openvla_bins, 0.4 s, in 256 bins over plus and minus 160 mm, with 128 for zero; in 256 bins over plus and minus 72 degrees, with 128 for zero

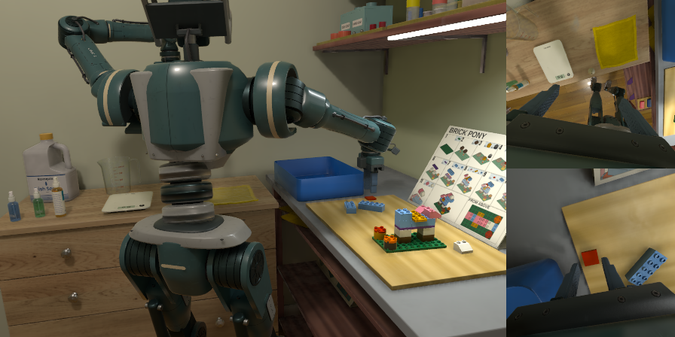R 419 69 1449, 4 98 22, 16 21 -97, 40. L -279 -253 1424, 4 97 23, 95 3 -32, 110. Base. Camera 465, -4 -97 -23

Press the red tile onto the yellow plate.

129 140 132 128 129 128 94 128 128 128 128 128 128 255 128 128 128
